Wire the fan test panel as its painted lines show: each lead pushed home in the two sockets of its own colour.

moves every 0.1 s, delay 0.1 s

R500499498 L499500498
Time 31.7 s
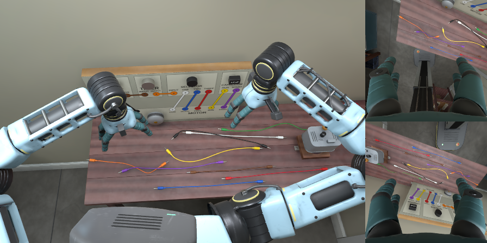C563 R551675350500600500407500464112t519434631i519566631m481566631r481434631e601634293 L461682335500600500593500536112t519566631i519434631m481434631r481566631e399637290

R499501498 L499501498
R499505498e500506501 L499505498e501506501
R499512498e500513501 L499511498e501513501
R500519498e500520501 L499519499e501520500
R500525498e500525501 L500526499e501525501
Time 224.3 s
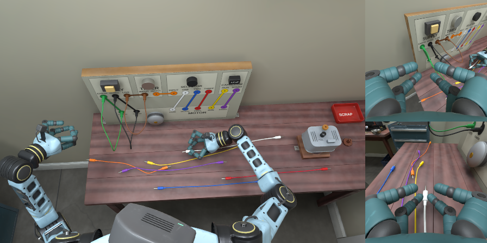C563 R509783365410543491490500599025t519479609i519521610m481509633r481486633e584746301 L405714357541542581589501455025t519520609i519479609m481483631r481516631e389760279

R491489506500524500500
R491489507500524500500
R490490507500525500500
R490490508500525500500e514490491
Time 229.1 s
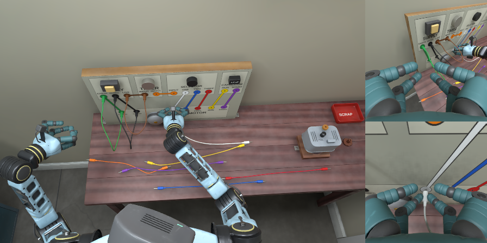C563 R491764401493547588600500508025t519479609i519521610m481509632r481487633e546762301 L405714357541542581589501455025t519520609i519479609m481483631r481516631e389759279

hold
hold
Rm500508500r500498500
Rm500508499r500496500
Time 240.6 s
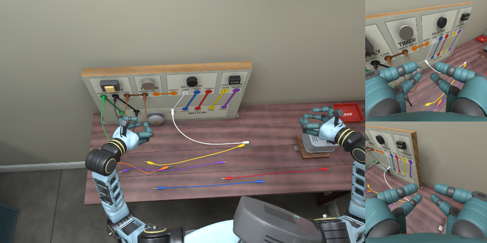C563 R610714369451542576584500554025t519479609i519521610m481517631r481483631e651751281 L468717362546542578586501449025t519520609i519479609m481483631r481516631e449760283

L554533503500519500500
L557533500500519499500
L559532497500518499500
L560532495500518499500
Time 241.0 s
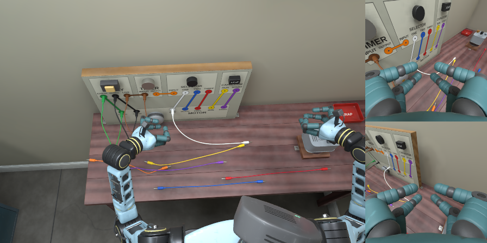C563 R610714369451542576584500554025t519479609i519521610m481517631r481483631e651751281 L486728363561543567574500433025t519520609i519479609m481483631r481516631e455764280

L560531492500517500500
L560531490500516500500e522511490
L560531488500516500500
L560530486500515500500
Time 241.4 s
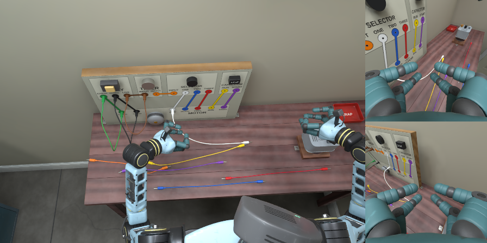C563 R610714369451542576584500554025t519479609i519521610m481517631r481483631e651751281 L505738361572542555561500420025t519520609i519479609m481483631r481516631e461768277

L560530485500515500500
L560530484500514500500
L560529483500514499500
L560529481500513499500
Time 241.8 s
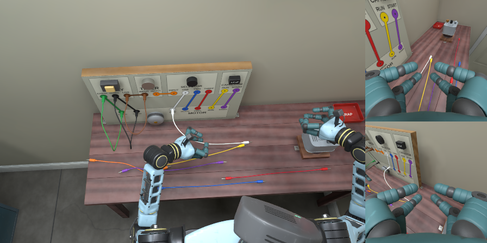C563 R610714369451542576584500554025t519479609i519521610m481517631r481483631e651751281 L525748357580543543547500412025t519520609i519479609m481483631r481516631e467771274

L559529480500513500500
L558530479500513500500e521504493
L558530478500512500500
L558530477500512500500
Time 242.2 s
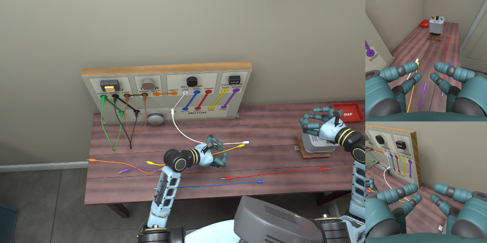C563 R610714369451542576584500554025t519479609i519521610m481517631r481483631e651751281 L544758350585542531534500406025t519520609i519479609m481483631r481516631e473772271

L558530476500512500500
L557531476500512500500
L556532475500511500500
L555533475500511500500
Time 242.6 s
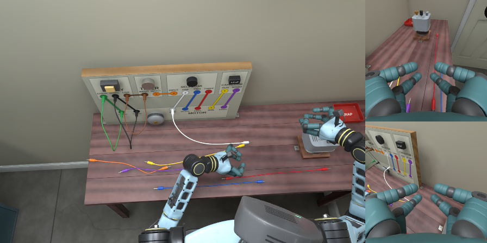C563 R610714369451542576584500554025t519479609i519521610m481517631r481483631e651751281 L565769342589542518520500402025t519520609i519479609m481483631r481516631e482773270

L553536474500511500500
L549537475500510500500
L538535479500508500500
L526530485500505500500
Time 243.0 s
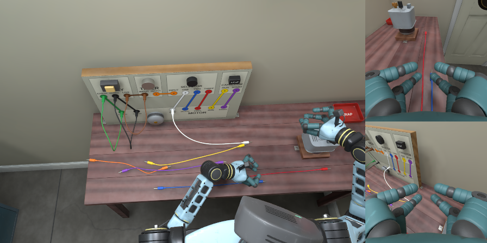C563 R610714369451542576584500554025t519479609i519521610m481517631r481483631e651751281 L580779335590542509510500401025t519520609i519479609m481483631r481516631e486773269

L514521491500503500500
L506512495
hold
L500502499
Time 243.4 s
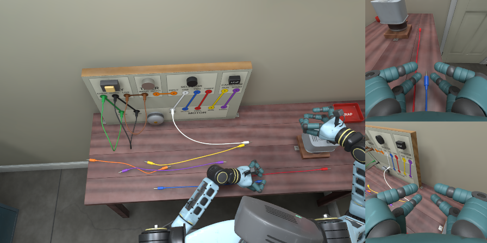C563 R610714369451542576584500554025t519479609i519521610m481517631r481483631e651751281 L585785332591542506507500400025t519520609i519479609m481483631r481516631e489773269

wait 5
L498499500
hold
hold
L498500499
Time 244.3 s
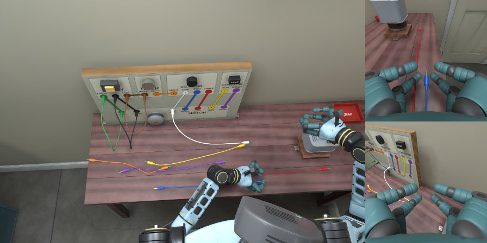C563 R610714369451542576584500554025t519479609i519521610m481517631r481483631e651751281 L585786332590542506507500400025t519520609i519479609m481483631r481516631e489773269

hold
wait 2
L498504498
L497508497
L497513497
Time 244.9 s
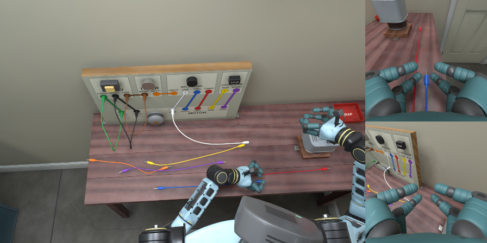C563 R610714369451542576584500554025t519479609i519521610m481517631r481483631e651751281 L585786332590542506507500400025t519520609i519479609m481483631r481516631e489773269

L498515497500501500500
L499514498
L499511499
hold
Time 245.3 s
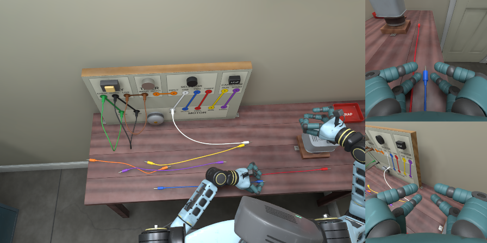C563 R610714369451542576584500554025t519479609i519521610m481517631r481483631e651751281 L584791332591542505506500400025t519520609i519479609m481483631r481516631e488773268

hold
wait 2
Lm500508500r500493500
Lm500507501
hold
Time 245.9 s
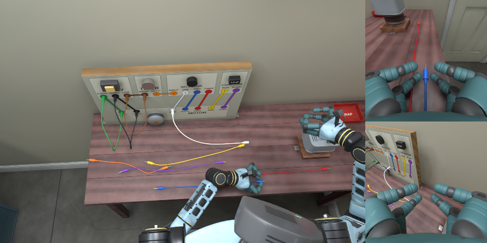C563 R610714369451542576584500554025t519479609i519521610m481517631r481483631e651751281 L584792332590542505506500400025t519520609i519479609m481484631r481515631e488773268

Lr500496500
L500500499r500493500
Lr500491499
Lr500490498
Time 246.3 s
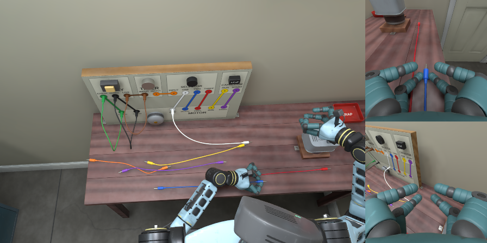C563 R610714369451542576584500554025t519479609i519521610m481517631r481483631e651751281 L584792332590542505506500400025t519520609i519479609m481487633r481512632e488773268

Lr500489496
Lr500489495
Lr500492496
Lr500494496
